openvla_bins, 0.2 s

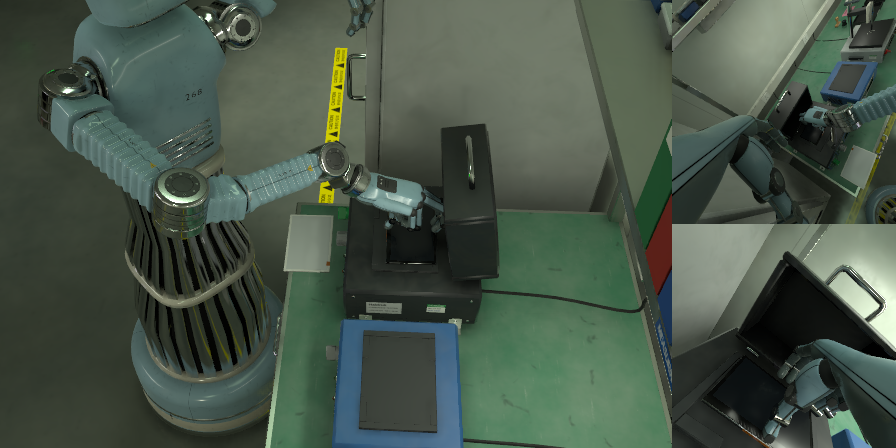R 154 -2 1556, 7 66 74, 99 1 -10, 77, tips 16 42 128, 25 134 128, 7 137 127, -10 65 59, -22 63 52. L -20 -399 1400, -35 45 82, -80 -60 -1, 108, tips 16 -23 126, 25 -155 127, 6 -155 127, -11 -156 122, -28 -156 103. Camera 2115, -2 -66 -75

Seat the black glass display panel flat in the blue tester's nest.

128 128 128 128 128 128 160 128 133 128 128 124 128 128 124 128 128 128 127 128 128 127 128 128 128 128 128 128 255 128 128 128 128 128 128 128 128 128 128 128 128 128 128 128
